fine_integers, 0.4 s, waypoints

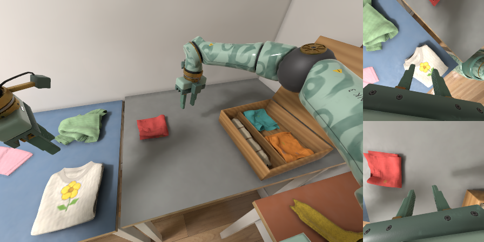R 630 -163 117, 0 11 -99, 33 -94 -11, 40. L 464 248 204, 8 -8 -99, -86 -50 -3, 40. Base. Head -14 46. Camera 174 -20 503, 68 -17 -72, -25 -97 0
62978,-16326,11700,-29865,-5056,-239,4008,46369,24849,20374,26912,-15515,1725,3987,0,0,0,-2510,7982

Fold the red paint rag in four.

63671,-6081,5211,-29866,102,32,4008,46374,24863,20365,26905,-15512,1729,3987,0,-1,-1,-2481,7993
